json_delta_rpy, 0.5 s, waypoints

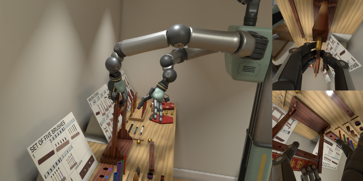R 534 139 258, 44 22 -87, -67 72 -16, 100, tips 0 -60 145, 23 103 129, 0 58 147, -23 103 129. L 668 198 311, -11 -40 -91, 99 -3 -10, 2, tips 0 12 144, 23 -7 146, 0 -7 146, -23 -7 146. Base. Camera 394 1558 743, 14 -96 -25, -98 -16 9

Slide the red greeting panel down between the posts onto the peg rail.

{"right": {"position": {"x": 0.0, "y": -0.1, "z": 0.0}, "grip": 0.80, "thumb": {"thumb_x": 0.0, "thumb_y": 0.1, "thumb_z": 0.1}, "index": {"index_x": 0.0, "index_y": 0.0, "index_z": -0.1}, "middle": {"middle_x": 0.0, "middle_y": 0.0, "middle_z": -0.1}, "ring": {"ring_x": 0.0, "ring_y": -0.9, "ring_z": 0.4}}, "left": {"position": {"x": -0.5, "y": -0.2, "z": -3.0}, "rotation": {"roll": 0.5, "pitch": -0.5, "yaw": 0.0}, "grip": 0.00, "thumb": {"thumb_x": 0.0, "thumb_y": -21.7, "thumb_z": -10.6}, "index": {"index_x": 0.0, "index_y": 13.5, "index_z": -6.8}, "middle": {"middle_x": 0.0, "middle_y": 14.9, "middle_z": -7.9}, "ring": {"ring_x": 0.0, "ring_y": 13.4, "ring_z": -6.5}}, "base": {"forward": 0.0, "left": 0.1, "turn_left": 0.0}}
